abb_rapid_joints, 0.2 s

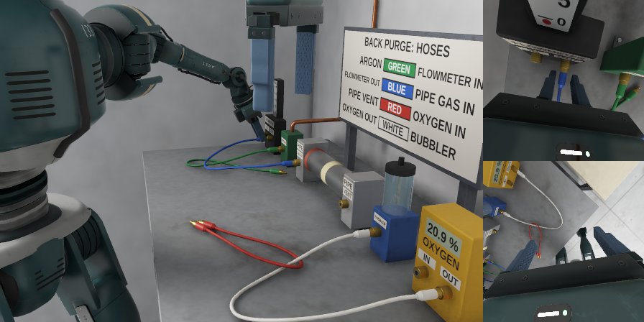R joints 118 8 -96 69 -63 98 -119, 483 -2 1202, 0 0 -100, 0 -100 0, 110. L joints 89 124 -114 66 -67 45 -27, 79 803 909, 33 27 -91, 65 -76 1, 29. Torso joints 437. Base. Camera 680 -494 1288, -44 84 -31, 89 46 0
T_ROB_R: MoveAbsJ [118.2,7.9,-96.1,68.5,-63.2,98.3,-118.9], vmax, fine, tool0;
T_ROB_R: g_MoveTo 110.0;
T_ROB_L: MoveAbsJ [88.6,124.3,-113.8,66.5,-66.5,44.8,-26.7], vmax, fine, tool0;
T_ROB_L: g_MoveTo 28.5;
Set_torso [437.4];
Set_base [0.0,0.0,0.0];

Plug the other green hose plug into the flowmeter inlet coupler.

T_ROB_R: MoveAbsJ [118.2,8.0,-96.1,68.6,-63.2,98.3,-118.9], vmax, fine, tool0;
T_ROB_L: MoveAbsJ [86.8,125.5,-111.7,68.2,-66.7,45.3,-26.1], vmax, fine, tool0;
Set_base [0.1,0.3,0.0];
